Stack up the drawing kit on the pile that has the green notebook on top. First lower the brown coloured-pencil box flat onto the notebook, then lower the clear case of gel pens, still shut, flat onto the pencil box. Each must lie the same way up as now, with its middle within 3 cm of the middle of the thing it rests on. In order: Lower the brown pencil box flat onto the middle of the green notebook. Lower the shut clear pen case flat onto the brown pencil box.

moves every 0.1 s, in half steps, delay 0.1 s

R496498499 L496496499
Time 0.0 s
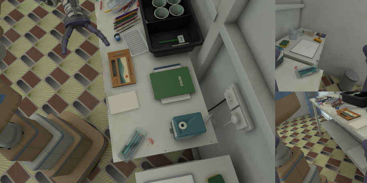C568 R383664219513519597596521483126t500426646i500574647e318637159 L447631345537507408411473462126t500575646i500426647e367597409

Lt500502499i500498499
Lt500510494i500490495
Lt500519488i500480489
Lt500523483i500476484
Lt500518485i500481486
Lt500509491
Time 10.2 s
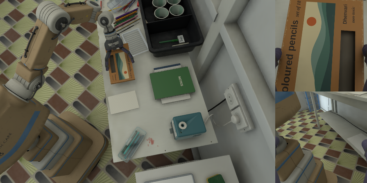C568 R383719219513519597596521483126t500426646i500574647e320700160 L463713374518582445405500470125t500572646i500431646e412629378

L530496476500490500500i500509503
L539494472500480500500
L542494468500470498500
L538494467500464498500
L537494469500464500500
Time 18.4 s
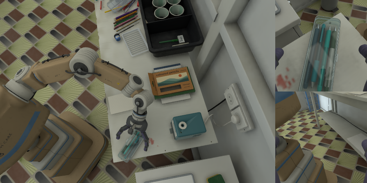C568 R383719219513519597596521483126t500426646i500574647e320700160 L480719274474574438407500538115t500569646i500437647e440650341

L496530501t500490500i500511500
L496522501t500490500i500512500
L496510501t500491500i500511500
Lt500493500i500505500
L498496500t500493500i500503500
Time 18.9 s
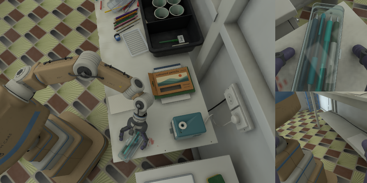C568 R383719219513519597596521483126t500426646i500574647e320700160 L479725274474574438407500538089t500557646i500451647e441652340

L498496500t500493500
Lt500502500i500505500
Lt500499501i500510500
Lt500497500i500499500
Li500504500
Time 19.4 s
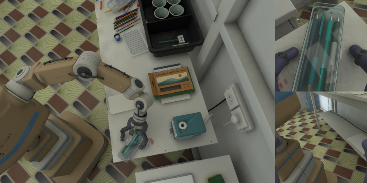C568 R383719219513519597596521483126t500426646i500574647e320700160 L480725274474574438407500538076t500551647i500458647e441653340

L496494499i500504500
L496494499498500500500t500489500i500510500
L496498501t500489500i500505500
L496500501t500490500i500505500
Lt500501499i500504499
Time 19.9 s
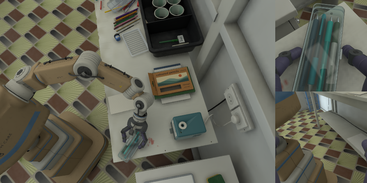C568 R383719219513519597596521483126t500426646i500574647e320700160 L479725274474573437407500538060t500540647i500463647e441653340

L496492499t500498499i500510498
L496478499t500494499i500515497
L496460501t500492499i500513498
L496444501t500489499i500513498
L496438501
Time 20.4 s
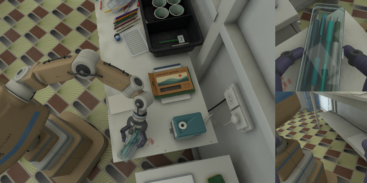C568 R383719219513519597596521483126t500426646i500574647e320700160 L479718274475573437407500538057t500541646i500467646e440649341

L496444501t500489499
L496460501i500513498
L496480499
hold
hold
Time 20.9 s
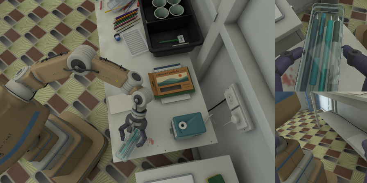C568 R383719219513519597596521483126t500426646i500574647e320700160 L479710274474573437407500538056t500539646i500467646e438645342

hold
L503486521500496500500
L510478542500488500500
L514472553500478498500
L512472553500470498500
L510472550500464500500
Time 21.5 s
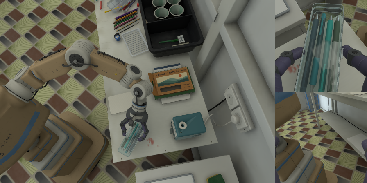C568 R383719219513519597596521483126t500426646i500574647e320700160 L483706283483573434404501526056t500539646i500467646e434639350

L511474546500462500500
L512476542502462500500
L511476544502462500500e466470533
L509474544500462500500
L509474544500462500500
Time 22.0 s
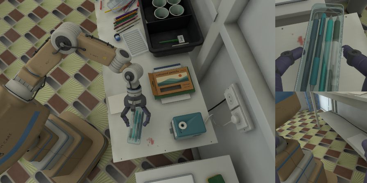C568 R383719219513519597596521483126t500426646i500574647e320701160 L487700295506573432400500491055t500539646i500467646e425629360

L510474542502462500500
L510476542502462500500
L512476540500462500500
L514478541500462500500
L513480543500464500500e477488517
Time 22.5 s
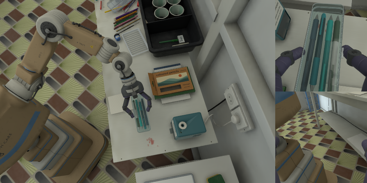C568 R383719219513519597596521483126t500426646i500574647e320700160 L491694307529573438410500457055t500538646i500467646e415622366

L515482543502462498500e482498525
L518488541502462498500e488502522
L522492542500462500500e494506515
L522494540500462500500e499506508
L524498538502462500500e502504500
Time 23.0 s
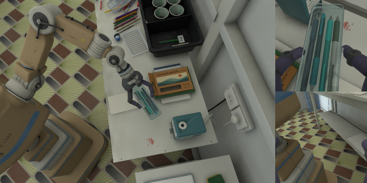C568 R383719219513519597596521483126t500426646i500574647e320700160 L498692319549573452430500428055t500538646i500467646e411623372

L525502536502462500500e510506500
L527506535500462500500e515508494
L527508535500462498500e517504484
L529510533500462498500e523508481
L530512531500460500500e529512480
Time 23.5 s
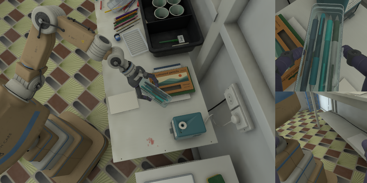C568 R383719219513519597596521483126t500426646i500574647e320700160 L506694329562573473460500408055t500538646i500467646e414624371

L528514531500462500500e531510472
L528514531502462500500e532510467
L530514531502462498500e536516467
L530514529500462498500e536516465
L530514531500462500500e537516455
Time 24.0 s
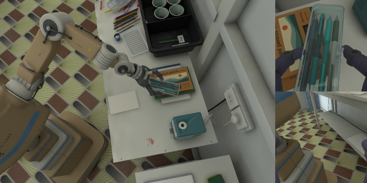C568 R383719219513519597596521483126t500426646i500574647e320700160 L515699338567574497495500400055t500538646i500467646e422628364

L530514529500462500500e539524456
L530518531500462500500e542530454
L535526536500462498500
L537534536500466498500
L530542531500478498500
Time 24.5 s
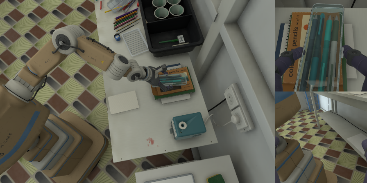C568 R383719219513519597596521483126t500426646i500574647e320700160 L525706348564574520530500405055t500538646i500467646e432636352

L521546524502490498500
L510538516
L499524506500500500500
L496510499
L496500497
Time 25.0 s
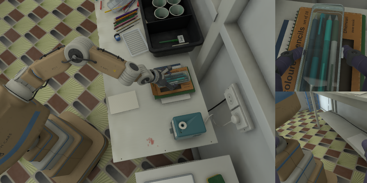C568 R383719219513519597596521483126t500426646i500574647e320700160 L530716352563574525537500407055t500538646i500467646e436642350

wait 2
Lt500494499i500511498
Lt500498500i500504500
L498494500t500501500i500499500
L498490500t500503500i500497500
L496480501t500505500i500495500
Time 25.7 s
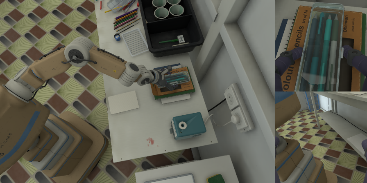C568 R383719219513519597596521483126t500426646i500574647e320700160 L530716352563574525537500407059t500540646i500465647e436642349

L494464501t500510500i500487500
L484442499t500508500i500490500
L472426498t500502500e480468513
L448428494e471464532
L426440492500498500500e461460540
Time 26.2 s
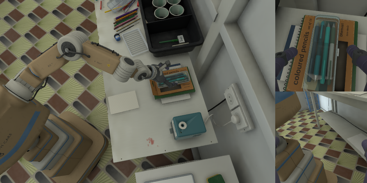C568 R383719219513519597596521483126t500426646i500574647e320700160 L524702352563574525537500407077t500548646i500454647e430634355

L416448491e461468544
L414452490e463476541
L430464493
L452474494
L474486498
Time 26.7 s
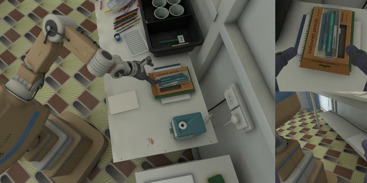C568 R383719219513519597596521483126t500426646i500574647e320700160 L506691350563573525537500407076t500547646i500454647e421627365

hold
hold
hold
L496496499
hold
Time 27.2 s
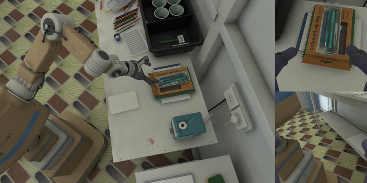C568 R383719219513519597596521483126t500426646i500574647e320700160 L505691350563574525537500407076t500547646i500454647e420627365

hold
hold
hold
hold
hold
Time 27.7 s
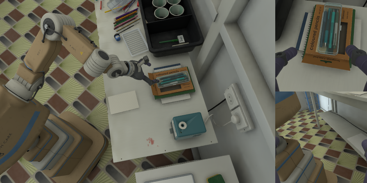C568 R383719219513519597596521483126t500426646i500574647e320700160 L505691350563574525537500407076t500547646i500454647e420627365

done
